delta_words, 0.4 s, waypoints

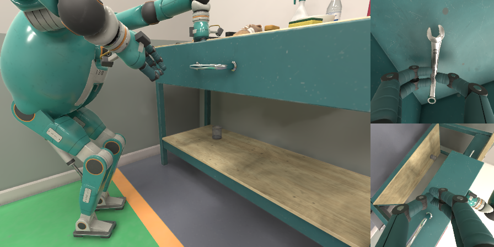R -73 21 565, 42 44 80, -25 -79 56, 0, tips 0 -6 144, 12 2 146, -12 2 146. L 60 20 782, 1 100 -1, 17 -1 -99, 5, tips 0 14 130, 12 -8 131, -12 -9 131. Camera 599, -1 30 95, 100 3 0

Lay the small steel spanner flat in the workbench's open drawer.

R right 0 tipaway 1t500501500i500499500m500499500 L down 37 tipaway 0 close 5t500492496i500508495m500507495
